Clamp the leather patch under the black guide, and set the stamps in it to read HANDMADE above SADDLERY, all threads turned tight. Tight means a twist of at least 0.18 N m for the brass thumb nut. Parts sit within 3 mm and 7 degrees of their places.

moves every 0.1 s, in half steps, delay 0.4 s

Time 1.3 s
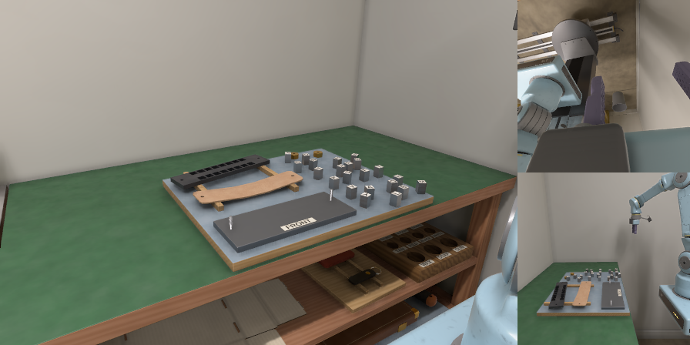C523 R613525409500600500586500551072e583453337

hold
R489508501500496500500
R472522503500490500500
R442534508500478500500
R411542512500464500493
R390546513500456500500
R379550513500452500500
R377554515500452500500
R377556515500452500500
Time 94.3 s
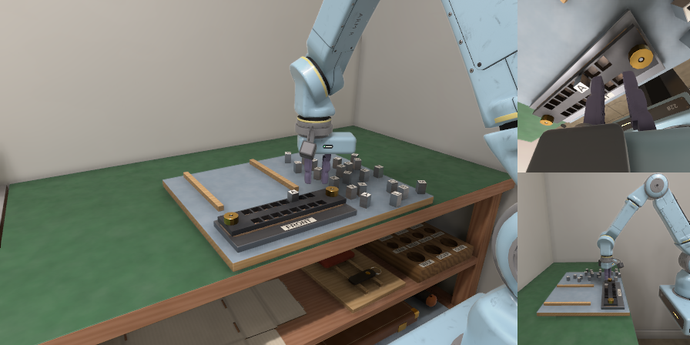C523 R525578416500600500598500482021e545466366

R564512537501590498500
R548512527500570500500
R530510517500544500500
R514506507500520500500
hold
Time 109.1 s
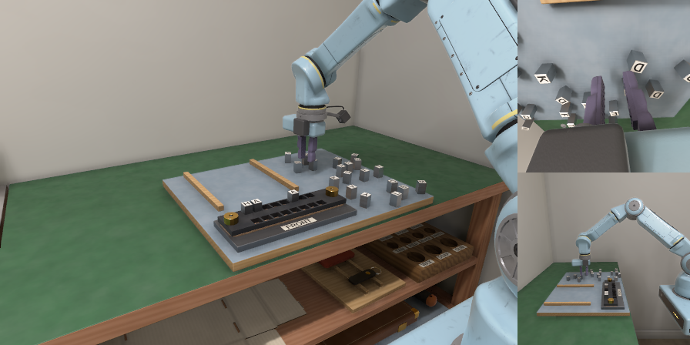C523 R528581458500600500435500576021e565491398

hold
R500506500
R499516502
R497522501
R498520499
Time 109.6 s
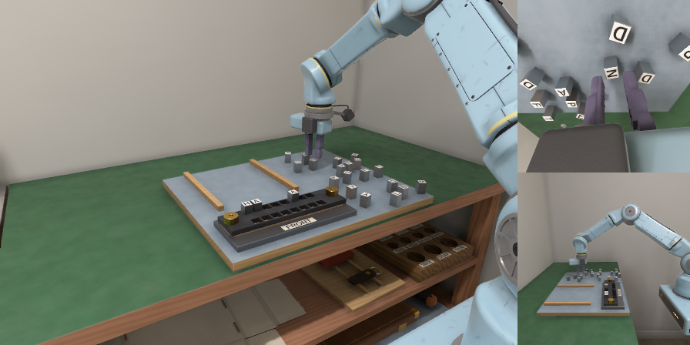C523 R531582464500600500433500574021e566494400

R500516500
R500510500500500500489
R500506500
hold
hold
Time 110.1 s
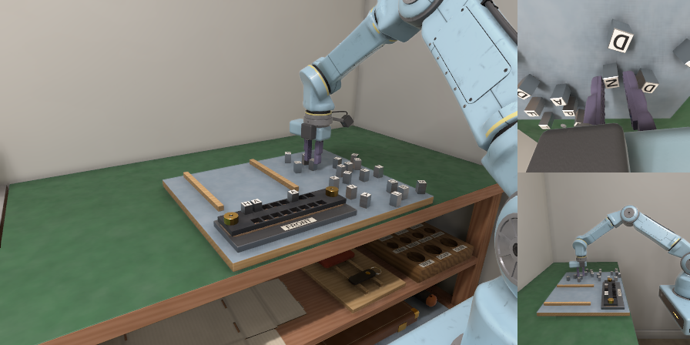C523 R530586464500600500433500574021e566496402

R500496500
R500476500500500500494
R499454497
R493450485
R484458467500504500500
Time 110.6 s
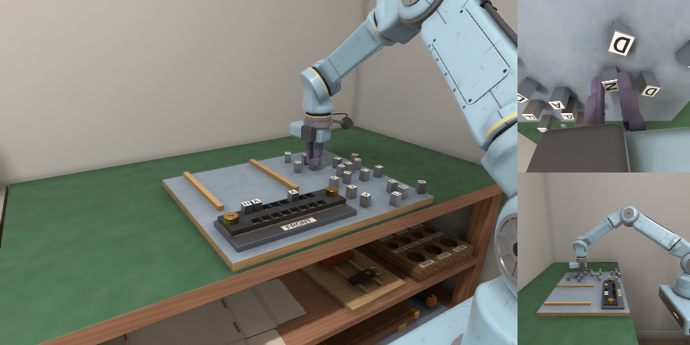C523 R530587464500600500433500574015e566496402

R470470439500506500500
R458478414500508500500
R450484400500508500500
R447488395500508500500
R448494393499510502500
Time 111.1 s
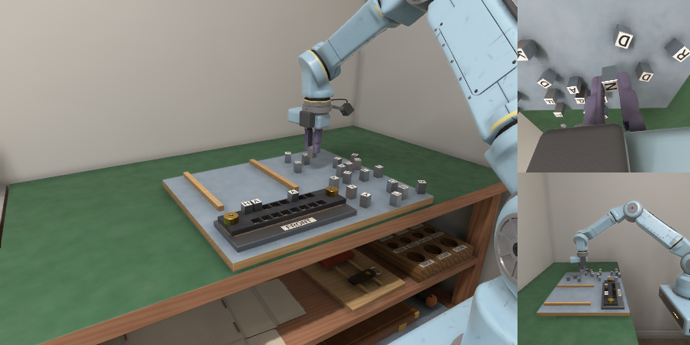C523 R527576457500600500435500576015e565487395

R449496396499510502500
R448500393498510499500
R447502395498510499500
R450506400500510500500
R454508406500508500500
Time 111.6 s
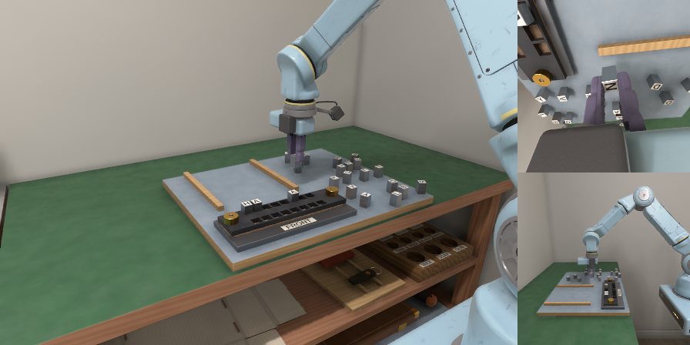C523 R515574431500600501441499581015e560475383

R465508429500506500500
R480508455
R490506480500502500500
hold
R500500500
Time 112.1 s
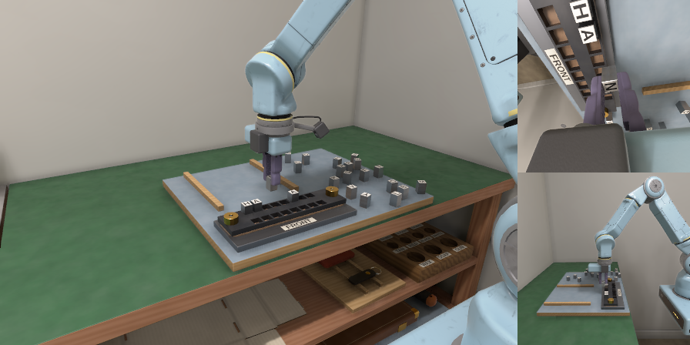C523 R501575402500600501449500586015e549467369

hold
R500500500
R499508502
R500516500
R500522500
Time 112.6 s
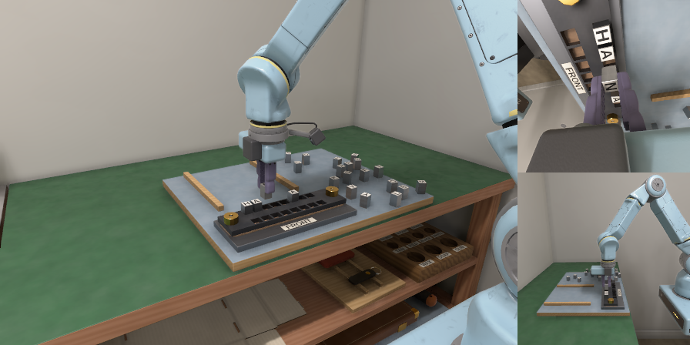C523 R500576399500600501449500586015e548467368

R500522500
R500520500
R500516500
R500512500
R500510500
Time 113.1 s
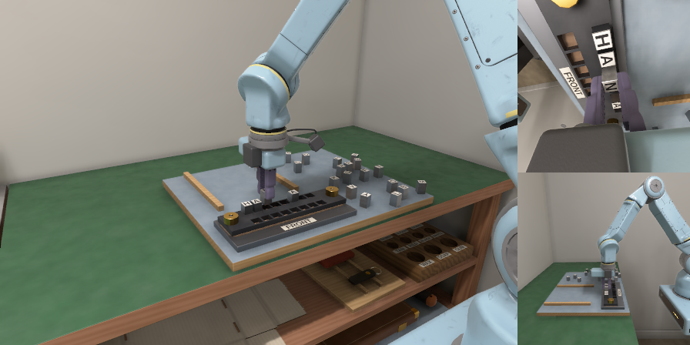C523 R500580400500600501449500586015e546469371

R500506500
hold
hold
R500502500500500500510
R500502500500500500506
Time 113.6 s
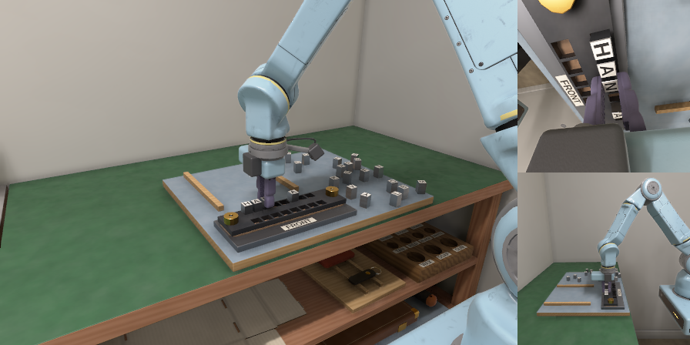C523 R500583400500600501449500586015e545470372

hold
hold
R501496498
R501490498
R503486499
R502482501499502502500
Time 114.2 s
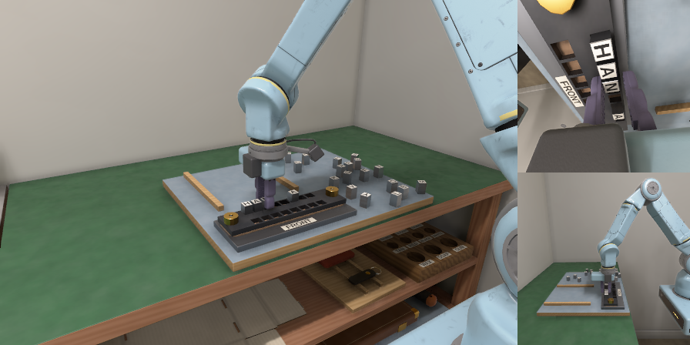C523 R500584400500600501449500586021e545470372

R504480514499514502500
R510482537500534500500
R519486568498558499500
R526490596498582499500
R531496612500598500500e500528538
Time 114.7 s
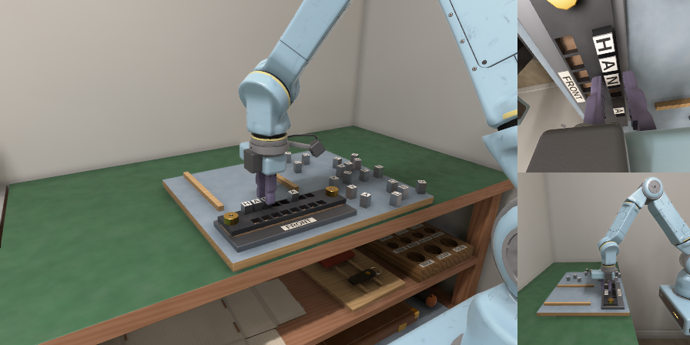C523 R500580400499600500451499587021e547468370

R532504615500602500500e495534545
R535508620500604500500e488540547
R531512619501604498500e483548549
R531512614501600498500
R532512610502596501500
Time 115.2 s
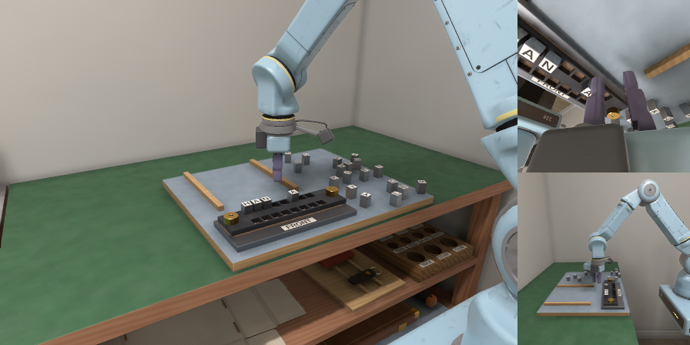C523 R506577423500600500519500598021e547474378

R527512594502582501500
R518512565500558500500
R507508534500530500500
R504502512503510499500
hold
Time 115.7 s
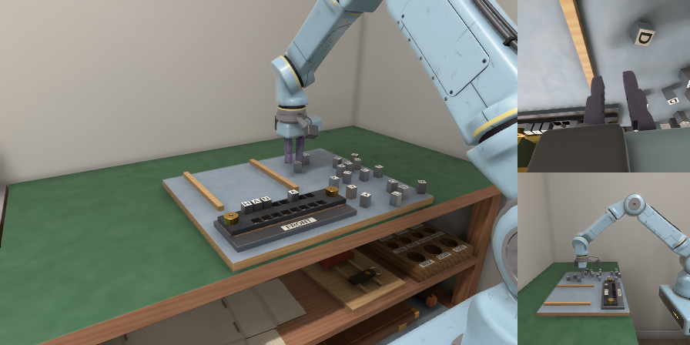C523 R515580454500600500591500542021e543488392

R498500499500500500500
hold
R500500500
R502504501
R502512501
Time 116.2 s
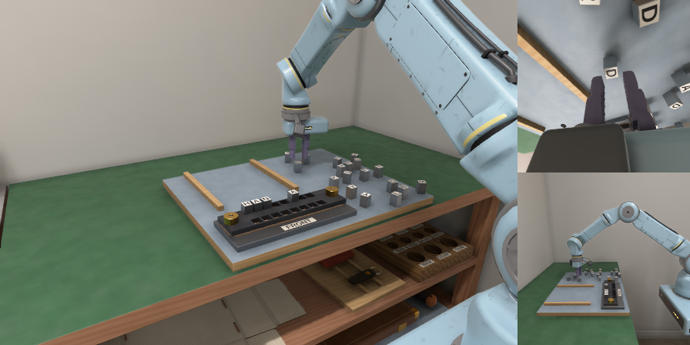C523 R517582461500600500597500523021e542492394

R500518500
R500520500
R500520500
R500516500
R500508500500500500489
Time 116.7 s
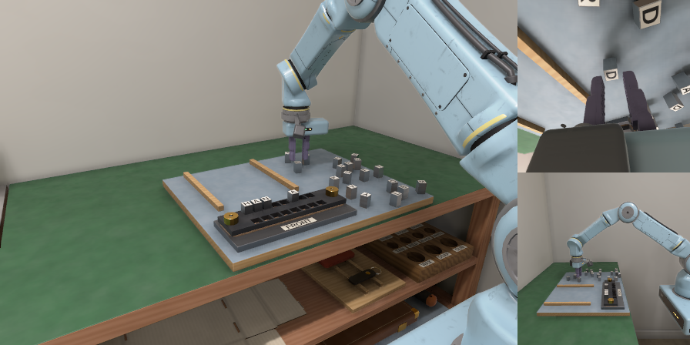C523 R517583461500600500597500523021e542493395

hold
hold
hold
hold
R501500498500500500494
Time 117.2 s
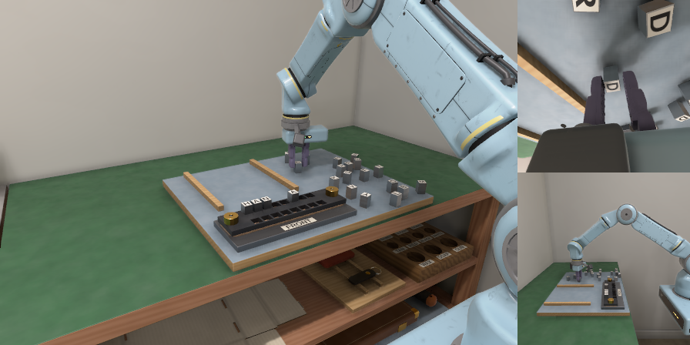C523 R517587461500600500597500523018e541494396

R501492498
R499478497
R496470486500486500500
R492468463500466500500
R486470436500442500500
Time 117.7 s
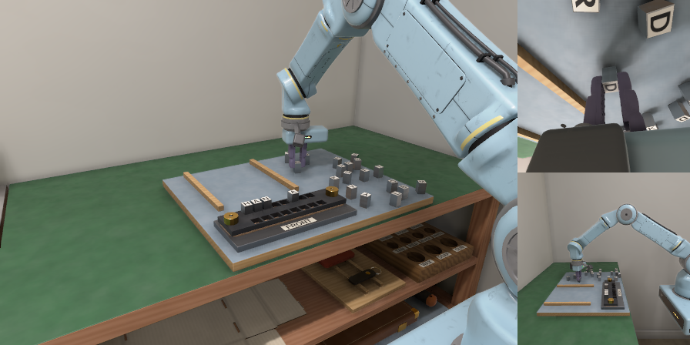C523 R517587461500600500597500523015e542494395

R480472411500418500500
R477474395500402500500
R475476388500396500500
R476480386500396500500
R475484388498398499500
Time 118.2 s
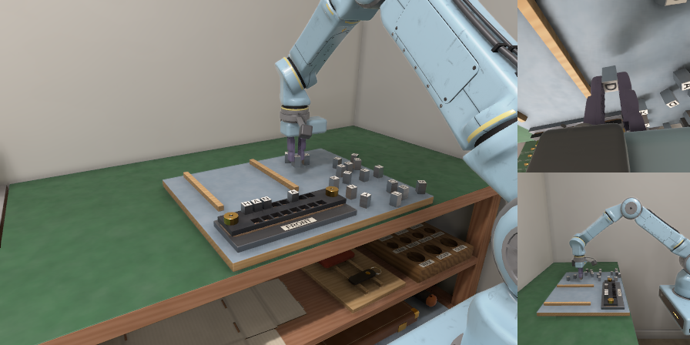C523 R514580450500600500585500553015e545482387

R476490392498398499500
R476500397500402500500
R481506413500420500500
R485510438500444500500
R492508468498470499500
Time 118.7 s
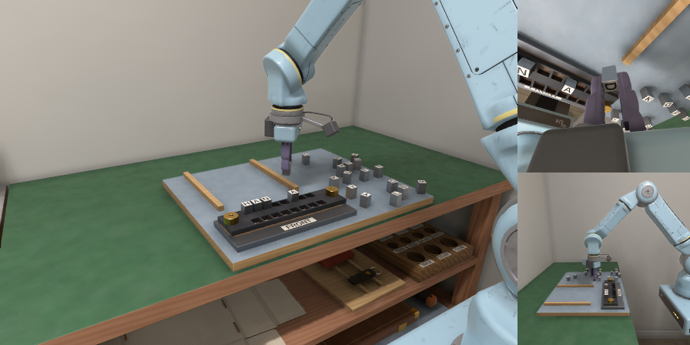C523 R508574420500600500503500600015e550469373

R498504489498488499500
hold
hold
R500500500
R500504500
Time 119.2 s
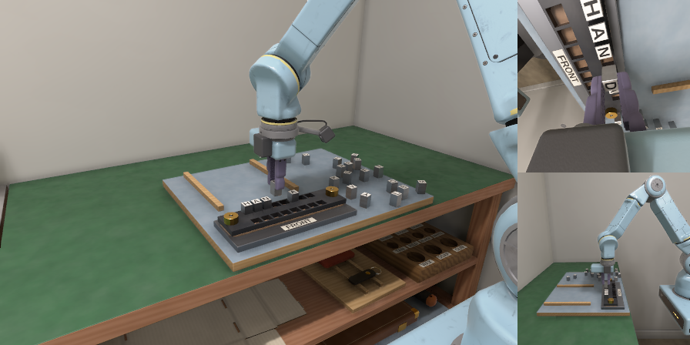C523 R504576402500600500449500586015e551466369

R500512500
R500518500
R498520499
R498520499
R500518500
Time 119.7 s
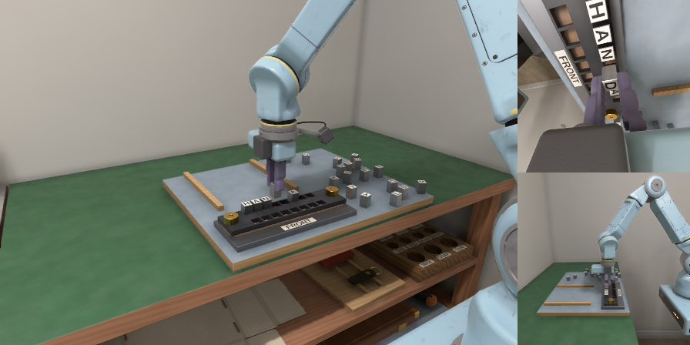C523 R504577402500600500449500586015e550467370

R502514501
R500512500
R500508500
hold
hold
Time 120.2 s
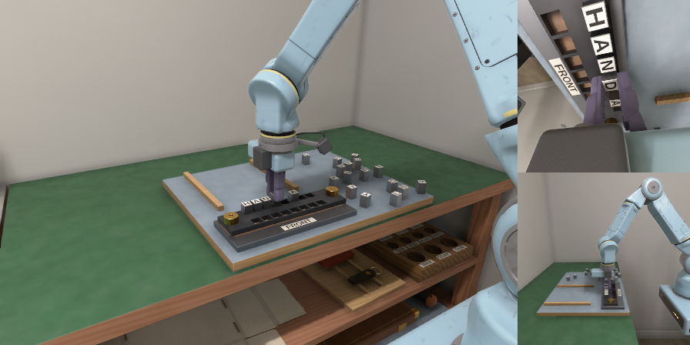C523 R504582402500600500449500586015e548469373

R500502500500500500510
R500502500500500500506
hold
hold
R500498500
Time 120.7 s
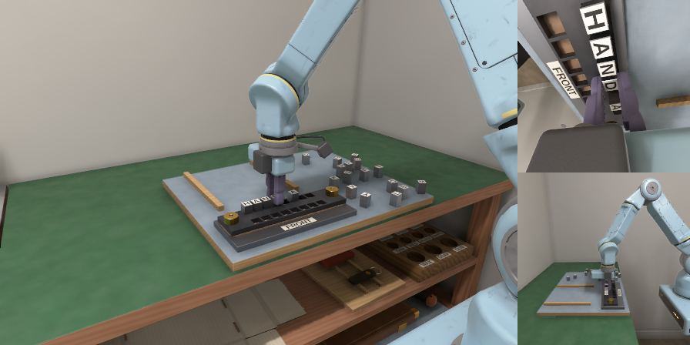C523 R504583402500600500449500586017e548470373

R501494498
R501488496
R504480499500502500500
R513476505500504500500
R542480514500508500500
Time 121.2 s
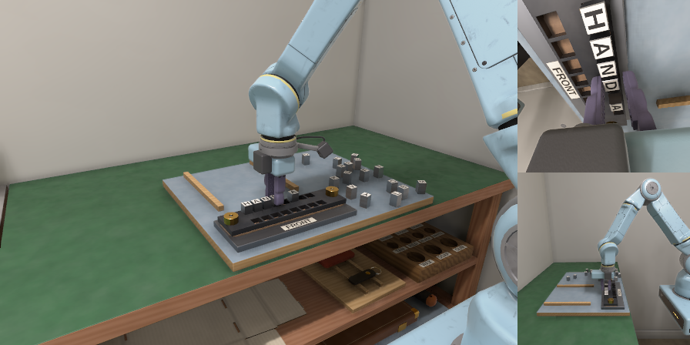C523 R504583402500600500449500586021e548469373

R571488522500514500500
R598494534500522500500
R614500537500526500500
R620504539500526500500
R620504539500526500500
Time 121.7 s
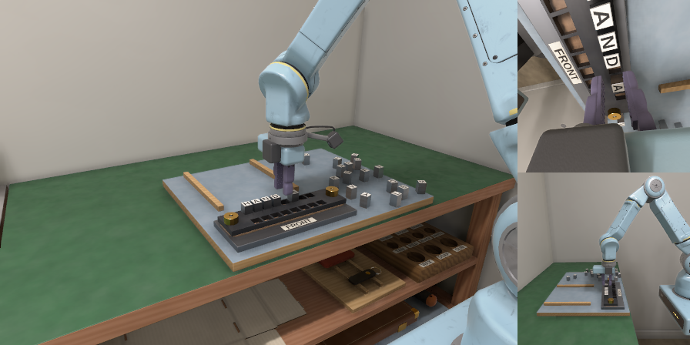C523 R513578405500600500455500589021e555466370

R620506539500526500500
R622508540500526500500
R622510540500526500500
R617508540501526498500
R617508540501526498500
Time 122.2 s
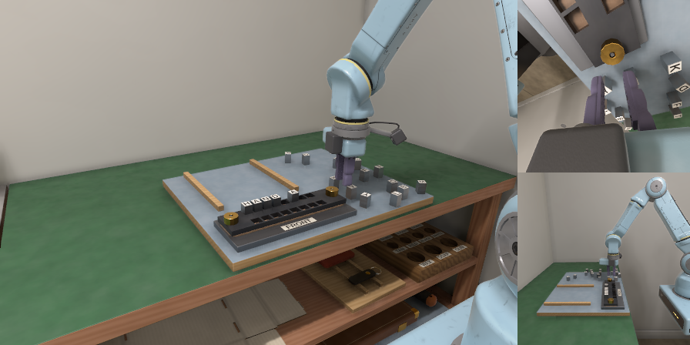C523 R545578416500600500479500598021e570465370

R607508535500524500500
R580508525500518500500
R550506515500510500500
R523502508501504498500
hold
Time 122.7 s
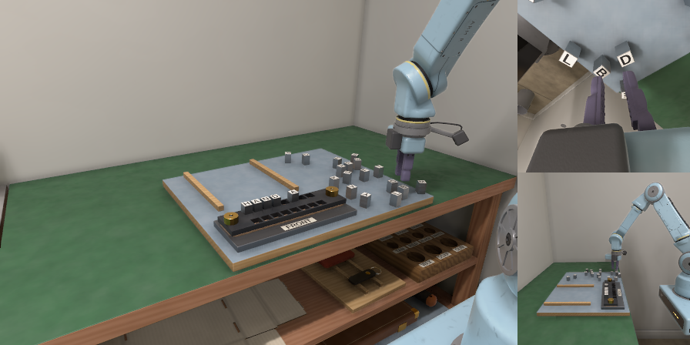C523 R577581426500600500503500600021e585468373

R497500501500500500500
hold
R500502500
R500508500
R500516500
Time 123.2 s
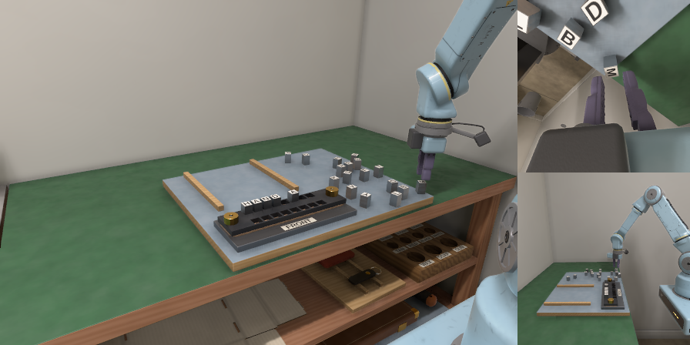C523 R583582429500600500508500600021e588470374

R499522502
R499522502
R500516500
R500510500500500500489
R500504500
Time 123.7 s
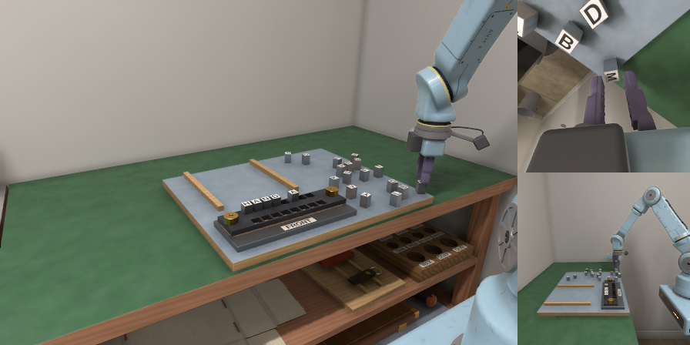C523 R583585429500600500508500600021e589471376

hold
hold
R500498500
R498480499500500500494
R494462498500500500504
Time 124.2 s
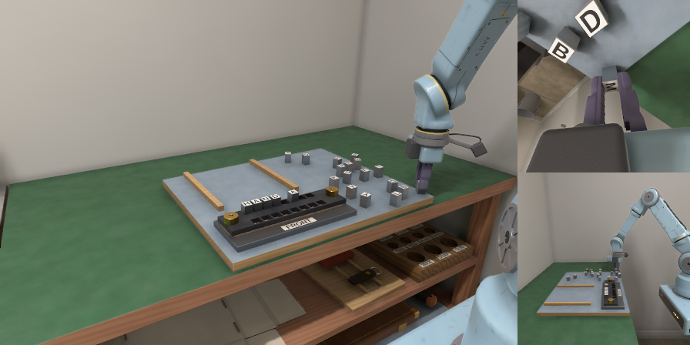C523 R583587429500600500508500600015e589473378

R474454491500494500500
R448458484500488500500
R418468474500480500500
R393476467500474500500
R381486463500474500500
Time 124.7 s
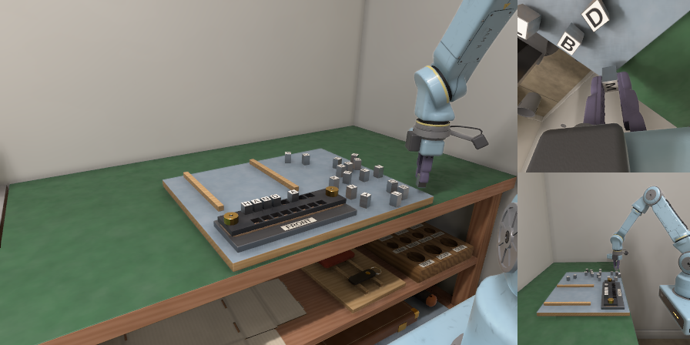C523 R581580428500600500506500600016e587469374

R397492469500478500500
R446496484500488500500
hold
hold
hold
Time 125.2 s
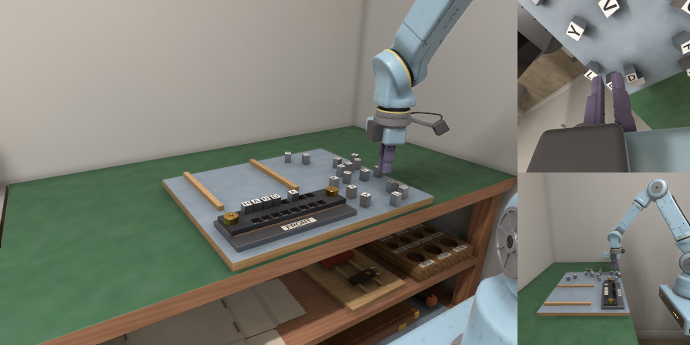C523 R554575420500600500485500599009e575464368

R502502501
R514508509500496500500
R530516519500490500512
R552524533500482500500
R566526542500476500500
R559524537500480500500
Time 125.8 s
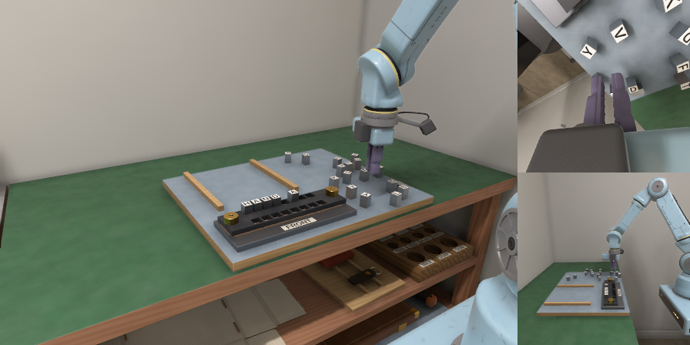C523 R553575419500600500483500599009e575464368

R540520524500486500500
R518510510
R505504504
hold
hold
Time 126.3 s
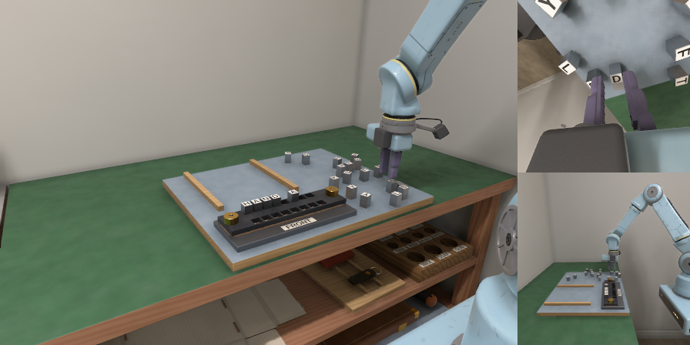C523 R567581428500600500467500594021e584470376

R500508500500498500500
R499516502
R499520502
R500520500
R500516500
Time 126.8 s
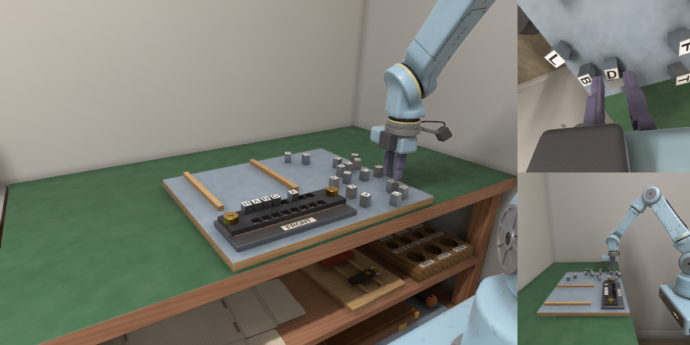C523 R568582429500600500465500594021e584471377

R500510500500500500489
R500504500
R500502500
hold
R500498500
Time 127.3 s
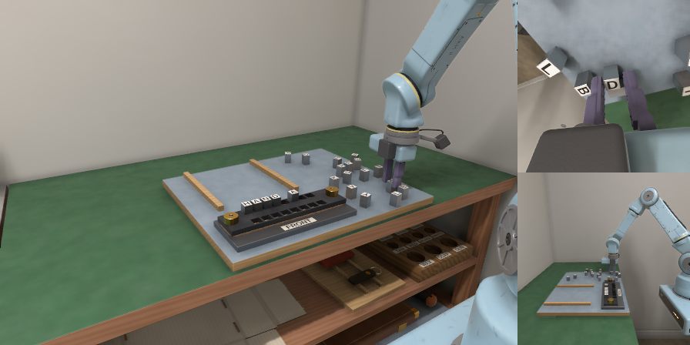C523 R568587429500600500465500594021e584473380

R500476500500500500494
R498454499
R486450491500510500500
R466458482500522500500
R437468468500538500500
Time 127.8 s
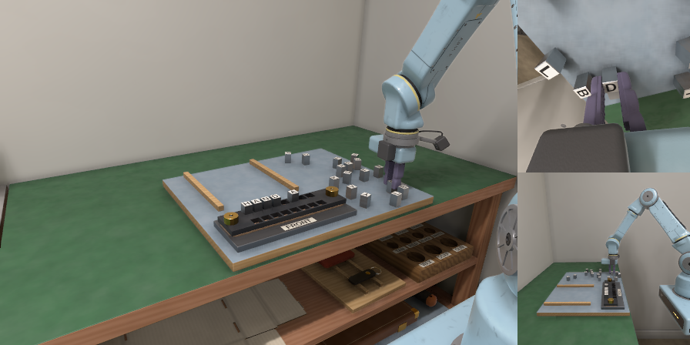C523 R568587429500600500464500593015e584472378

R416478454500554500500
R404488448500562500500
R396492445500566500500
R398494446500566500500
R398496446499566502500
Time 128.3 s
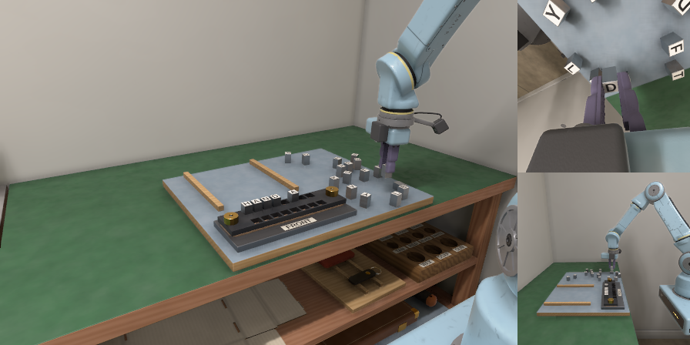C523 R561576425500600500481500598015e579466371

R394500445499568502500
R396502445500566500500
R402506447500564500500
R409508450500560500500
R431508461497546501500
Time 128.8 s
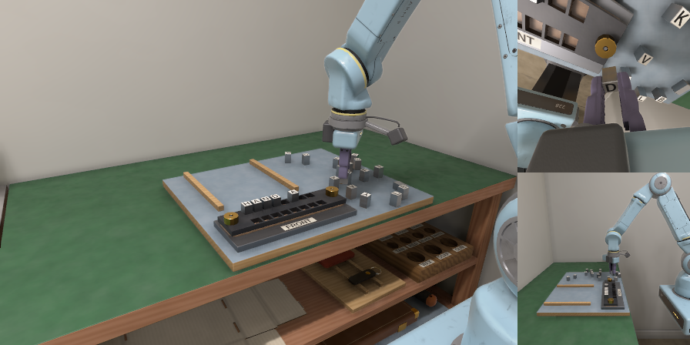C523 R531574409500600500546500589015e556461362

R455508476499530502500
R480504491500514500500
R494502498500504500500
hold
hold
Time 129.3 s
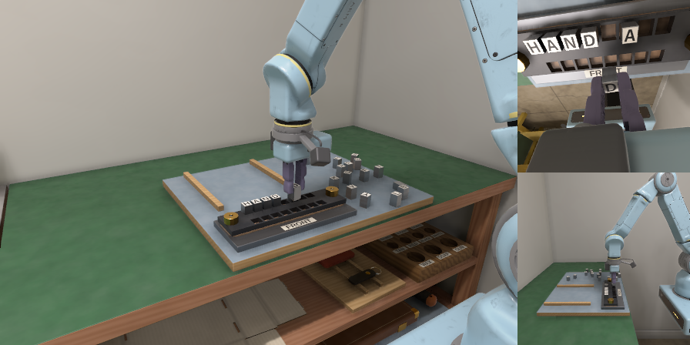C523 R508575396500600500584500554015e542462357

R500508500
R500516500
R500522500
R500522500
R500518500
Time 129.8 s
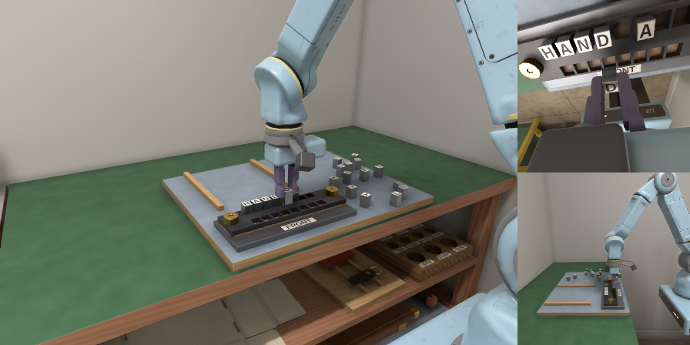C523 R506576395500600500586500551015e542463357

R500514500
R500514500
R500512500
R500506500
hold
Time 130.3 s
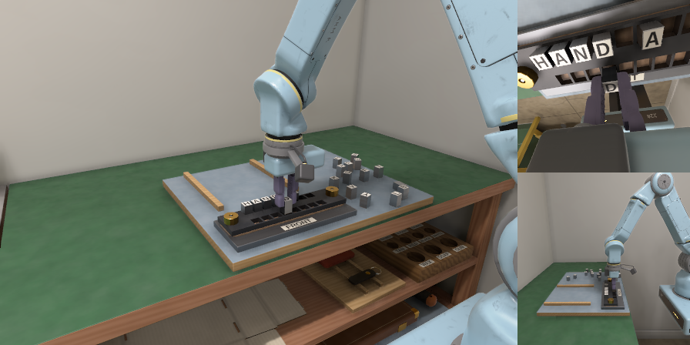C523 R506581395500600500586500551015e539465360

hold
R500502500500500500510
R500502500500500500506
hold
hold
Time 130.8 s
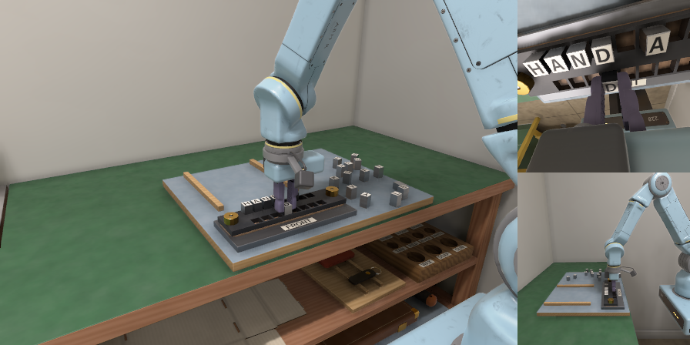C523 R506583395500600500586500551015e539466361

R500492500
R498482499
R496472499
R499466497
R511472506498502499503
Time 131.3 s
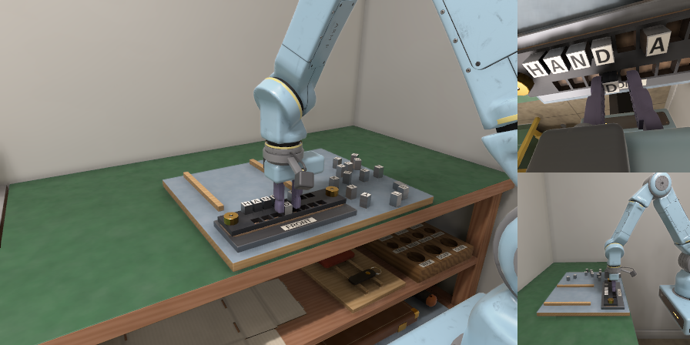C523 R506583395500600500586500551022e539465361

R528484516493502496500
R549496530487502494500
R570500543482504490500
R585500553479504488500
R591502555479504488500
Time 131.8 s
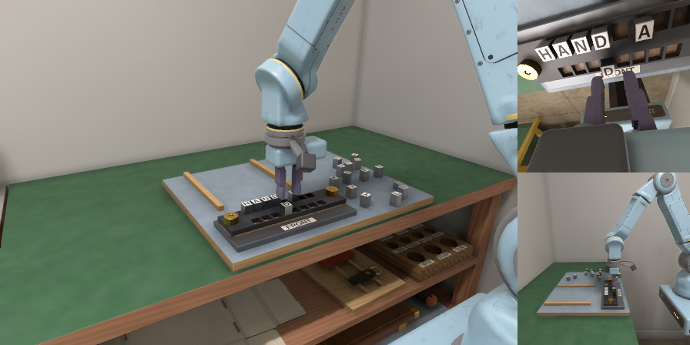C523 R509576397501600498587500550024e543463358

R592502553479504488500
R592500553479504488500
R591500555477504488500
R591500555477504488500
R587502553479504488500
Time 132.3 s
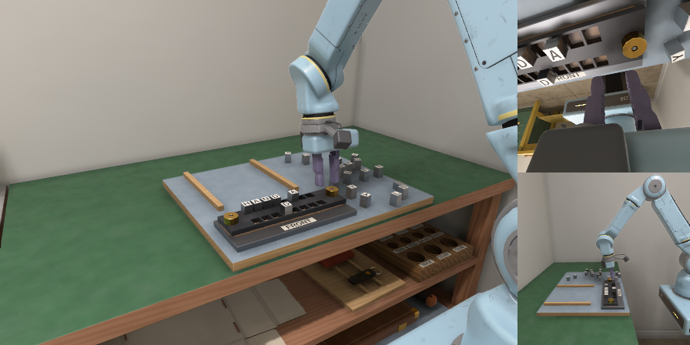C523 R531576410511597479588500547024e550467370

R590502552479506488500
R588500551479504488500
R584500550478504490500
R565502539484504492500
R543506523489502494500
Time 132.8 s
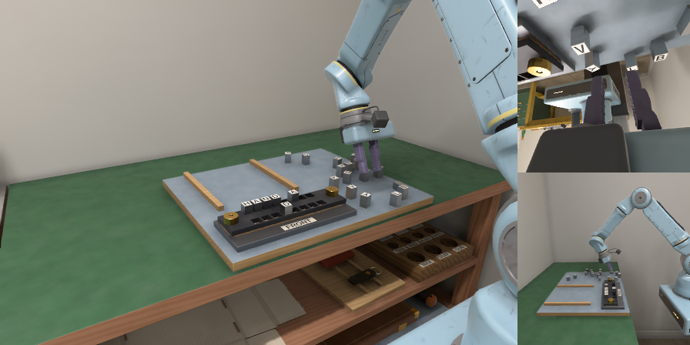C523 R555576425519589458590500543024e557478385

R523514512
R509528505498500499500
R502534501
R498526499
R498516499
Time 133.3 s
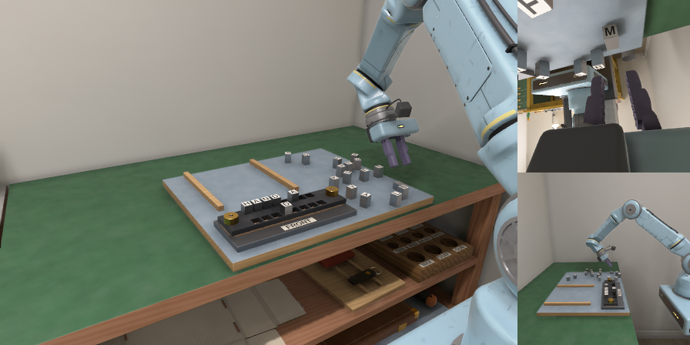C523 R571577434523581447591500540024e561488396

hold
hold
hold
R502508501
R501518503500498500500
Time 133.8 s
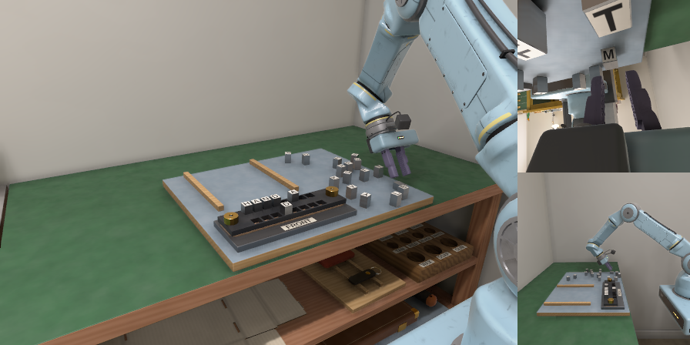C523 R571583434524581446591500540024e561491398

R501522503
R500522500
R501518498
R500514500
hold
hold
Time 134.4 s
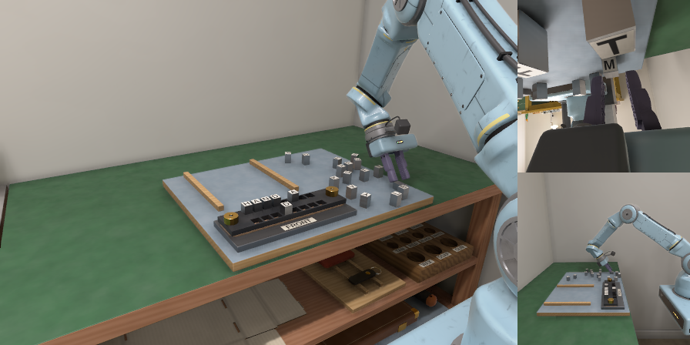C523 R571586435524581446591500541024e561493399

R500500500500500500485
hold
hold
hold
hold
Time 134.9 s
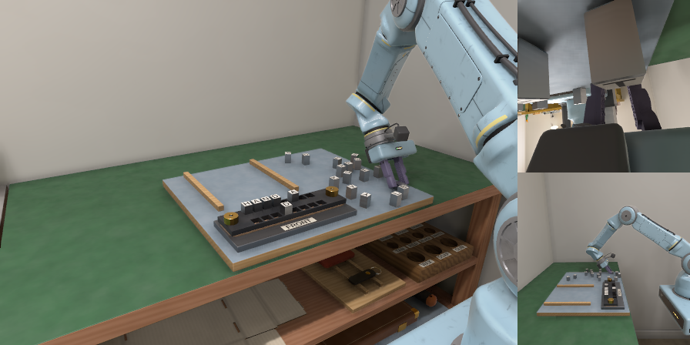C523 R571589435524581446591500541024e561495401

hold
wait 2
R500488500
R500474500
R500458500
R500448500
